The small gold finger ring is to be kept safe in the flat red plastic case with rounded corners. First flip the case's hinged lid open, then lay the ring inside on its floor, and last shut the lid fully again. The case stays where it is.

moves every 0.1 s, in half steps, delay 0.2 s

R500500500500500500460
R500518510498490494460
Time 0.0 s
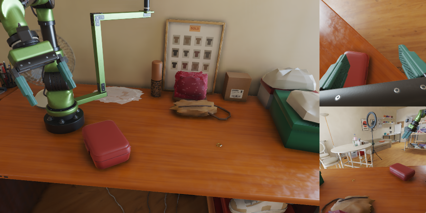C530 R441574378545586474433512426094e401522469

R497546528496474486460
R495570540495462480500
R495582542493456476500
R495586542493454476460
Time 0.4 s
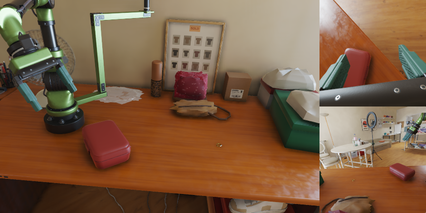C530 R440582383556581480448516416083e400522470

R495586542493454476470
R495586540491454476500
R495588538491454476500
R495588536491452476500
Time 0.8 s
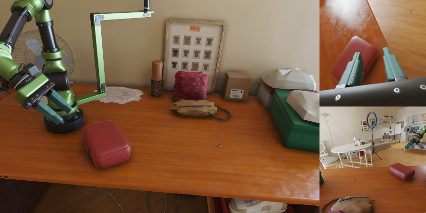C530 R439601391574568498481518403038e402522459

R493588536491452476500
R493588536493454476500
R493590534493454476500
R493590532491452476500
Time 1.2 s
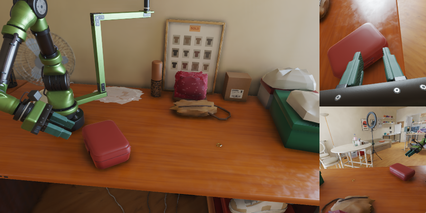C530 R438620399582553522518512402038e406529433

R491592530491452476500
R493586522492466482500
R496574512496484490500
R498548506498494498500
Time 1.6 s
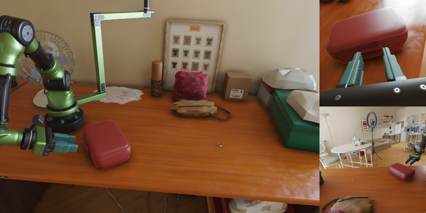C530 R437639405579541545549501413038e404545409

R498520502
R500504500
hold
hold
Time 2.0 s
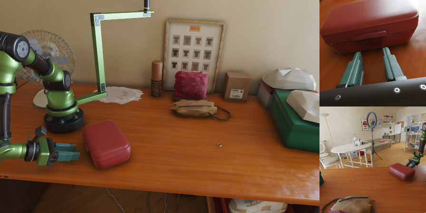C530 R436646406579540547551500414038e404550404

R508504506
R524512517
R529514521
R528510519
R520506513
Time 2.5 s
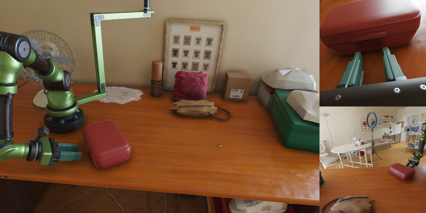C530 R439647408579541546551500414038e406550404

R512500506
R510464504
R512410506
R520386511498500502500
